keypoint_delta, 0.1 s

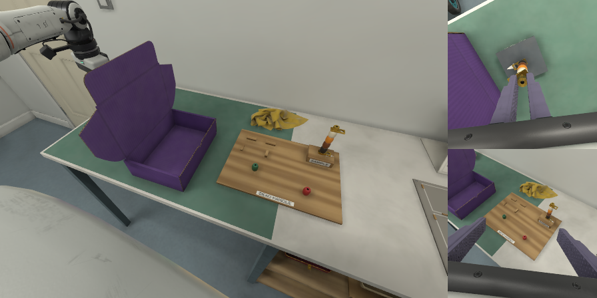R 298 128 135, -21 64 74, 98 9 19, 128. L -390 373 565, 1 100 0, -80 0 60, 16. Base. Head 27 47. Camera 555, 0 73 68, 100 0 0

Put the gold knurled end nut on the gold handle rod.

L500504500513500490487500510 B500500500 E499500
